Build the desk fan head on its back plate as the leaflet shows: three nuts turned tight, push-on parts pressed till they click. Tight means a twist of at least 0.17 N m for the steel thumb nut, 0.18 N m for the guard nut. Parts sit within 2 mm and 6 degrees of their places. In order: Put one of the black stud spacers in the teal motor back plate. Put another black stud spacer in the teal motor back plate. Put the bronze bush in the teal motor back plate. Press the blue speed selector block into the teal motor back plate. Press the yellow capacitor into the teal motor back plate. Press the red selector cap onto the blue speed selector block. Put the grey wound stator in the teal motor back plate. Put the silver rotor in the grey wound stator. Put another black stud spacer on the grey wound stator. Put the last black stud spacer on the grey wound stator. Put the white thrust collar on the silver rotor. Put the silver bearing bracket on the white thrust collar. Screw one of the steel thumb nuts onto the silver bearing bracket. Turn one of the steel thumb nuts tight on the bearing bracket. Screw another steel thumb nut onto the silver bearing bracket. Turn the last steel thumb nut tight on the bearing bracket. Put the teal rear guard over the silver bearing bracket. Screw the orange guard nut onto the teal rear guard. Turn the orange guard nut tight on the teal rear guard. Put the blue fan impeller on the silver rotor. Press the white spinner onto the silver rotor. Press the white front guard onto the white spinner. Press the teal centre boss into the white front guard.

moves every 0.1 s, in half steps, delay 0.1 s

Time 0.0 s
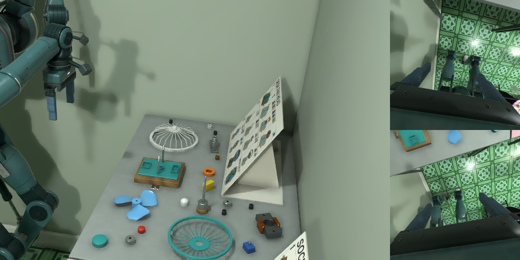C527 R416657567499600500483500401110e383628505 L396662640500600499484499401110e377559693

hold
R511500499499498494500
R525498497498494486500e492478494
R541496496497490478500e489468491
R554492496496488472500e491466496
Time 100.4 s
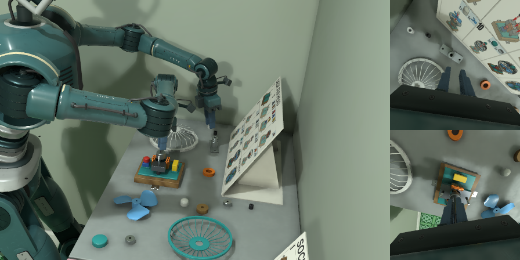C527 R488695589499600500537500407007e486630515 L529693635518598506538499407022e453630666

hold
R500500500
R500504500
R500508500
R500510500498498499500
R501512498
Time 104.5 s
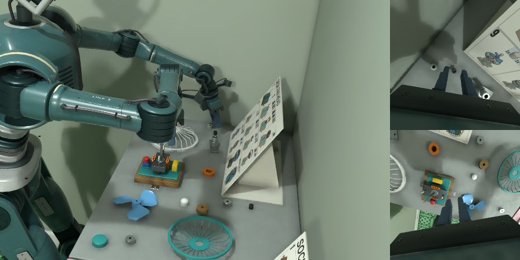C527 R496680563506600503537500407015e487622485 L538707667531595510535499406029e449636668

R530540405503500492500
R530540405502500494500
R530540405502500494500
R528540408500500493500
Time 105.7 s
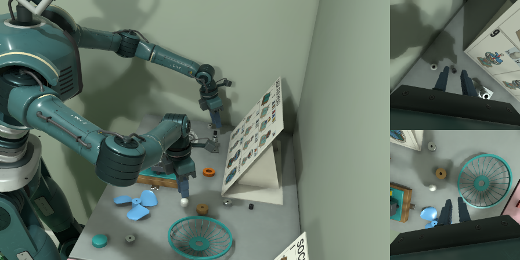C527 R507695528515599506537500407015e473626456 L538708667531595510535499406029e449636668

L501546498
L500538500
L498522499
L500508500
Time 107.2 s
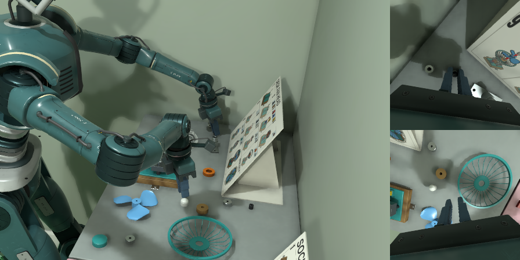C527 R507695528515599506537500407015e473626456 L539716667531595510535499406013e451640665

L484470478500504500500
L468462456500510500500
L456460436500514500500
L449466425500516500500
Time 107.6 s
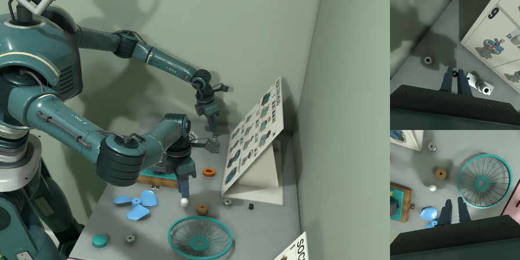C527 R507695528515599506537500407015e473626456 L533709658532594508529499404013e445636672

L445470420499516502500
L445472417499516502500
L446472419499516502500
L445472420500518500500
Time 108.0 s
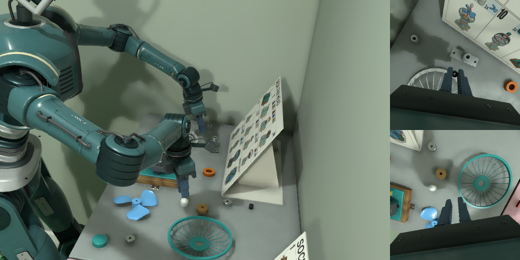C527 R507695528515599506537500407015e473626456 L521702641533594505518499402013e441633676

L445472420500518500500
L445474420500516503500
L446472419500516503500
L446472419500516500500
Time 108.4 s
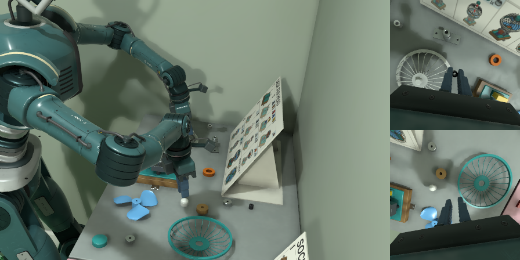C527 R507695528515599506537500407015e473626456 L509697625532595501506499400013e440632677

L446472419500516500500
L445474420499516502500
L446474419499518502500
L448478423500516500500
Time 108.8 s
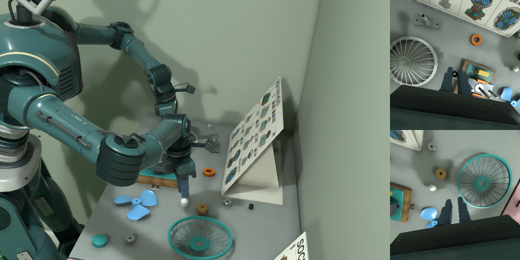C527 R507695528515599506537500407015e473626456 L499692610532595498495499400013e442632675

L459494438500512500500
L472508458500510500500
L484512478
hold
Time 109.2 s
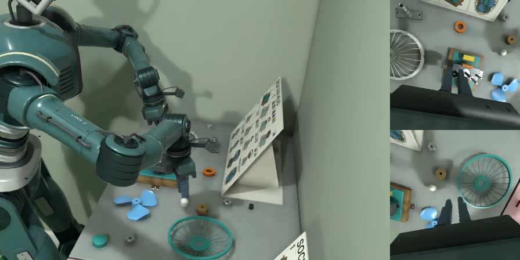C527 R507695528515599506537500407015e473626456 L491691598532595495486500401013e447633671

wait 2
L502502501
L502506501
L499510502499500502500
L500512500
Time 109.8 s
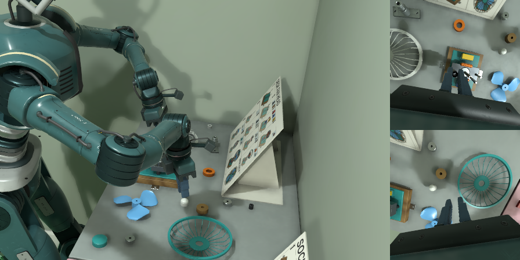C527 R507695528515599506537500407015e473626456 L491692598532595495486499401013e447634671

L502512501
L500512500
L500512500
L500512500
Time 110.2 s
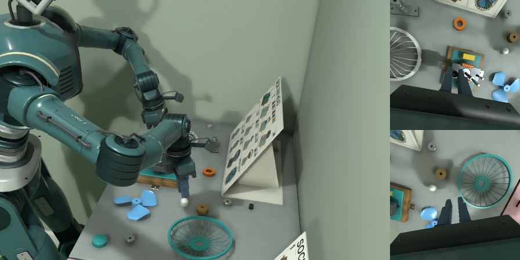C527 R507695528515599506537500407015e473626456 L491695598531595494486499401013e447635671

L500508500
hold
hold
L500514500
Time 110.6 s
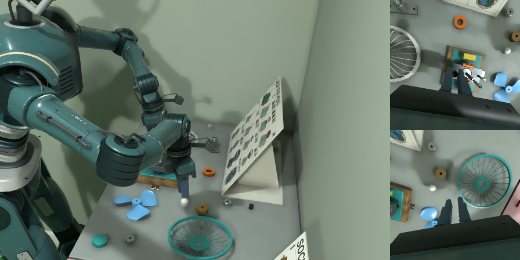C527 R507695528515599506537500407015e473626456 L491696598532595495486499401013e447636671

L498528499
L498528499
L500520500501498498500
L500514500
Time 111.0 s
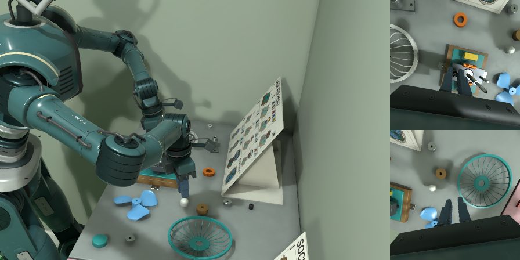C527 R507695528515599506537500407015e473626456 L491700598531595495486499401013e446638670

L500510500
L500506500
hold
hold
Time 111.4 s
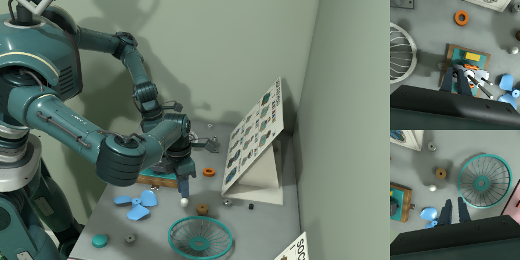C527 R507695528515599506537500407015e473626456 L491702598532595495487499401013e446639670

R527506511503498492514 L500502500500500500514
R556512523507496485500 L500502500500500500508
R582518535510496477500 L500500500
R595520540512496474500
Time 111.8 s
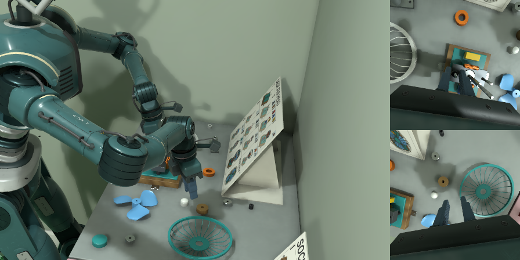C527 R517697533524597510539500408029e475628460 L491702598532595495487499401021e446639670

R602520545513494473500
R602520545512494471500 L500496500
R602520545513494470500 L500482500
R602518545515496471500 L503464502
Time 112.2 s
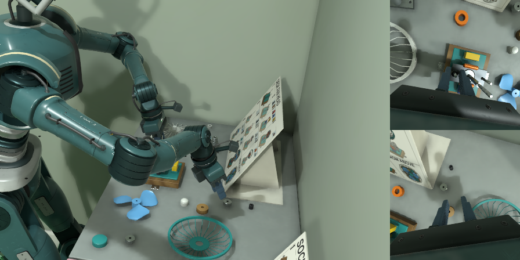C527 R538702542542589520543500410029e479633469 L491701598532595495487499401021e446638670

R603520543515496471500 L508442509500496500500
R597522541513494473500 L517430518500490500500
R573526533511496479500 L538442536500478500500
R547524521507498485500 L555466553500468500500
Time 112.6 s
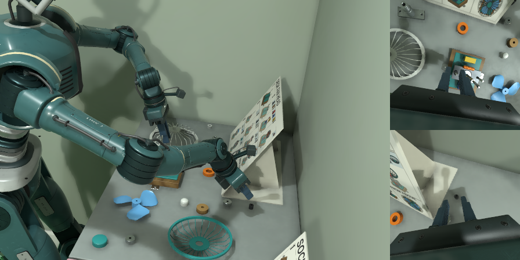C527 R556706550555579529546500411029e481638477 L493690601533594497492499400021e447634671

R523518510504498491500 L564488561500464500500
L564502561500464500500
L564510561500464500500
L564514561500464500500
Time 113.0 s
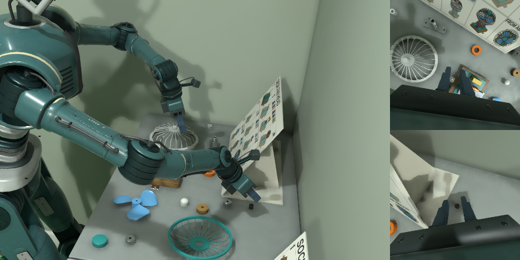C527 R560709551559575531547500412029e481642482 L508688615532595506521499402021e447631672

L565516563500462500500
L565516563500462500500
L562514560501464498500
L559512558501466498500
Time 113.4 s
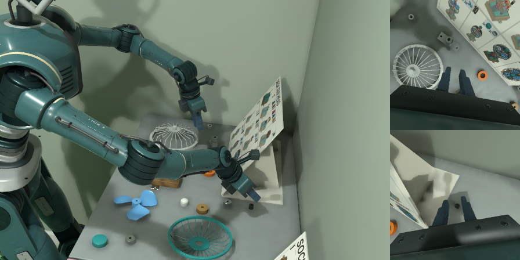C527 R560709551559575531547500412029e481642482 L522691628529595514547499412021e450632669

L549510548501470498500
L537506534500478500500
L519504517
hold
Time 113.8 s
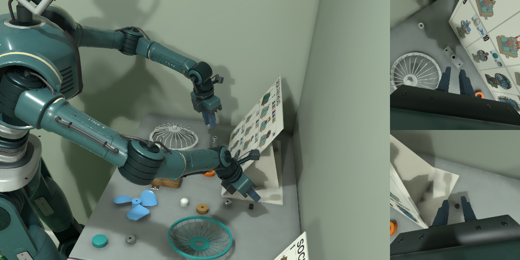C527 R560709551559575531547500412029e481642482 L530692636526595518561499421021e452633666

L499500502501500498500
hold
L500500500
R500504500
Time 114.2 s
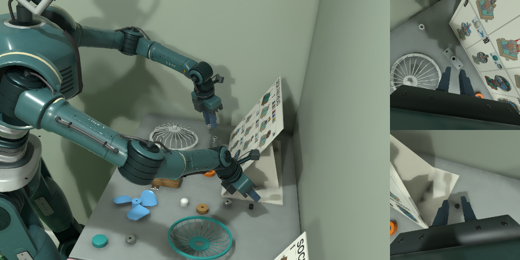C527 R560709551559575531547500412029e481642482 L530692636526595519561499421021e453633666

R502520501
R502536501499502502500
R502542501
R501536498
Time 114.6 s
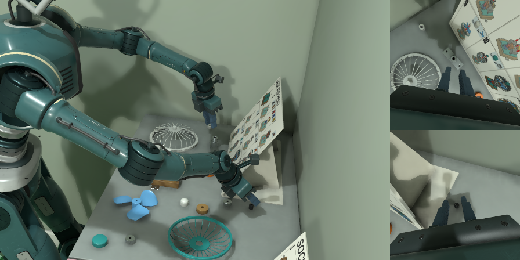C527 R561715552558575530546500411029e481645485 L530692636526595519561499421021e453633665

R498522499
hold
R500500500
R500500500500500500471
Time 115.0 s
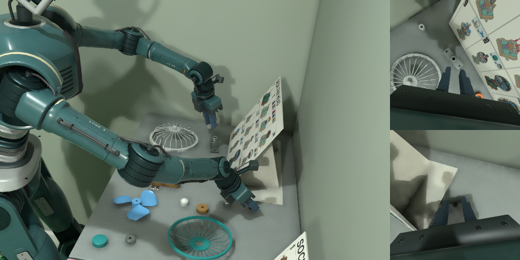C527 R560718551558575530546500411029e481646486 L530692636526595519561499421021e453633665

hold
hold
hold
hold
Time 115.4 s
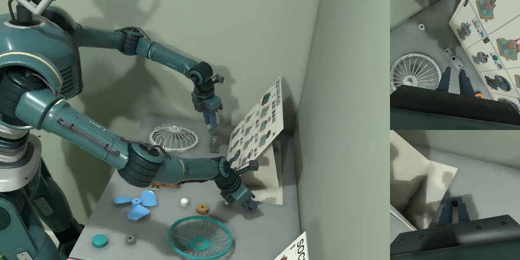C527 R560718551558575530546500411012e481646486 L530692636526595519561499421021e453633665

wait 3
R500494500
R500484500
R500456500
R500428500
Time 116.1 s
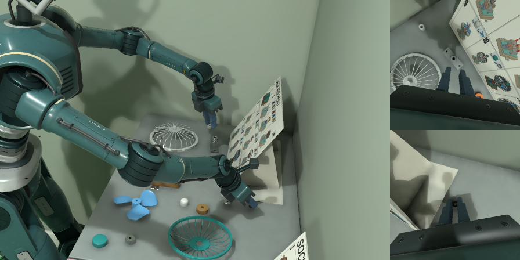C527 R560715552558575530546500411012e481645485 L530692636526595519561499421021e453633665

R502408501
R496404502
R480406510500494500500
R461416518500486500500
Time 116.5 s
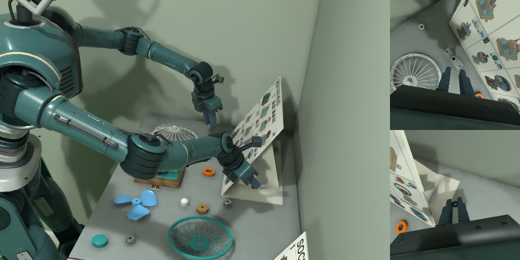C527 R560696552559575531546500411012e483637480 L530692636526595519561499421021e453633665

R437436527500478500500
R419458534500472500500
R408474538499470502500
R404486540499468502500
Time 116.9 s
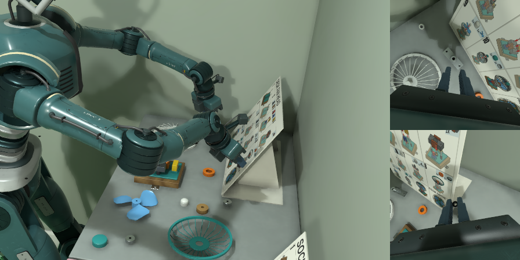C527 R545684558553575540560500420012e482630472 L530692636526595519561499421021e453633665

R402490543500468500500
R401490540502468501500
R401490540502468501500
R402490539500468500500
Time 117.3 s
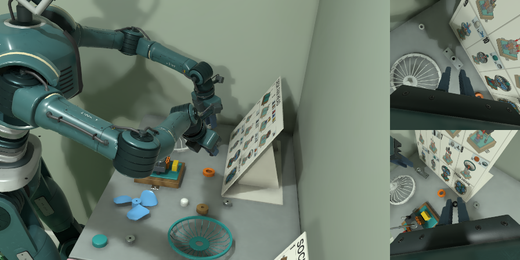C527 R525681566542575551577500436012e480628468 L530692636526595519561499421021e453633665

R401492540499468502500
R401492540499468502500
R401494540500468500500
R404500537500468500500
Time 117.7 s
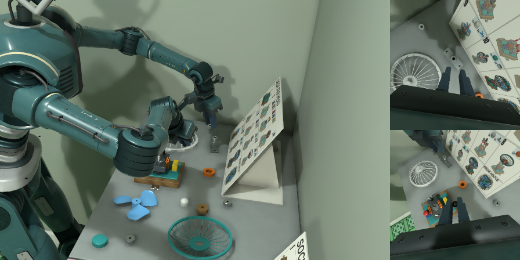C527 R504679575529575559589500455012e480628468 L530692636526595519561499421021e453633665

R414528533502472501500
R436556524502480501500
R462566514500488500500
R485554506500494500500
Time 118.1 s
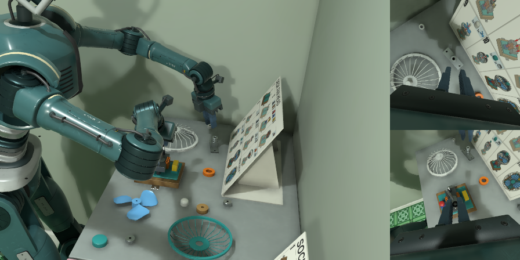C527 R488686581518575564596501472012e481632472 L530692636526595519561499421021e453633665

R496532502
R500512500
hold
hold
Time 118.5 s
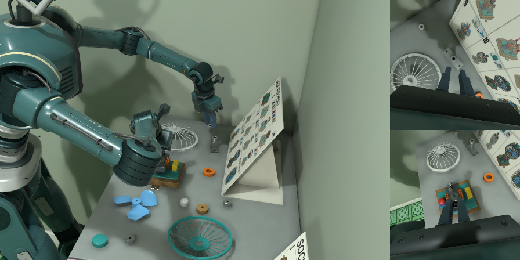C527 R487692581517575564596501473012e480637473 L530692636526595519561499421021e453633665

hold
R500504500
R500508500
R500512500
R500512500
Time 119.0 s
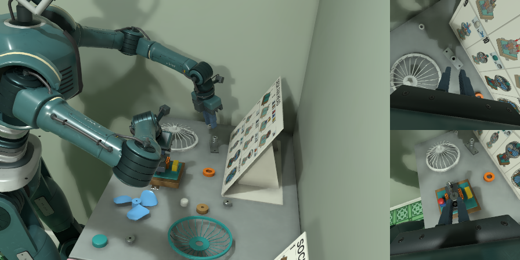C527 R487694581517575564596501473012e480638473 L530692636526595519561499421021e453633665

R500512500
R500512500
R500512500
R500510500
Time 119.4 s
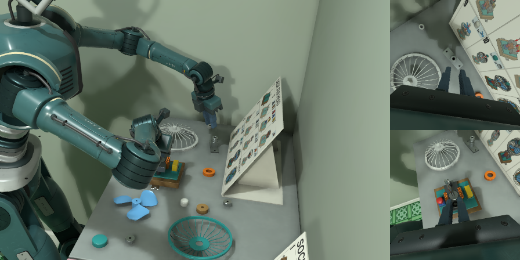C527 R487696581517575564596501473012e479639473 L530692636526595519561499421021e453633665

hold
hold
hold
R500514500
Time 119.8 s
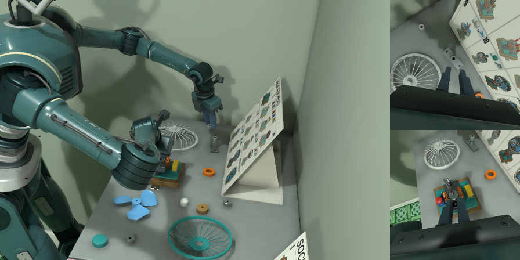C527 R487697581517575564596501473012e479639473 L530692636526595519561499421021e453633665

R500528500499502502500
R500528500
R501520498
R501512498
